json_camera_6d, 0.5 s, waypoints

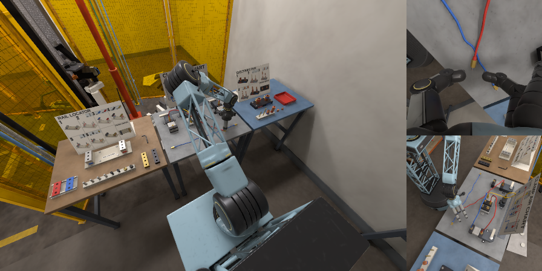R 179 -84 1180, 0 61 79, 15 -78 60, 32, tips 0 -29 158, 30 125 157, 0 26 160, -30 124 157. Camera 929, 0 -64 -77
{"arm": {"position": [0.179, -0.084, 1.180], "rotation": [-0.989, -0.116, 0.095, 0.150, -0.784, 0.603], "gripper": 0.032, "thumb": [0.000, -0.029, 0.158], "index": [0.030, 0.125, 0.157], "middle": [0.000, 0.026, 0.160], "ring": [-0.030, 0.124, 0.157]}}

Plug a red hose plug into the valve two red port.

{"arm": {"position": [0.177, -0.063, 1.203], "rotation": [-0.977, -0.206, 0.061, 0.201, -0.776, 0.598], "gripper": 0.033, "thumb": [0.000, -0.030, 0.158], "index": [0.030, 0.124, 0.157], "middle": [0.000, 0.026, 0.160], "ring": [-0.030, 0.124, 0.157]}}
